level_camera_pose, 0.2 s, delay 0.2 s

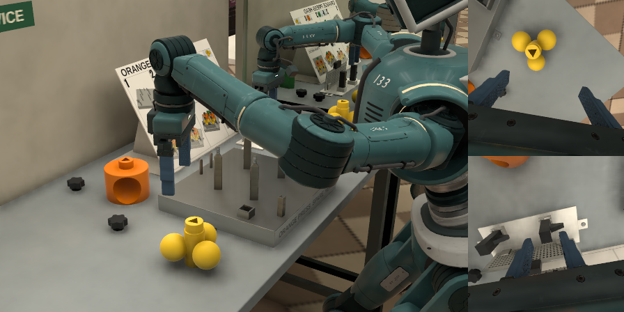R 103 546 1578, 1 100 0, -52 0 -85, 41. L -96 435 916, 0 100 0, -15 0 -99, 110. Base. Camera 644, 0 40 92, 100 -1 0
R526637644501600500448500415041 L476609479500600500485500401110 B500500500

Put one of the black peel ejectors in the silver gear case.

R526643645501600500448500415041
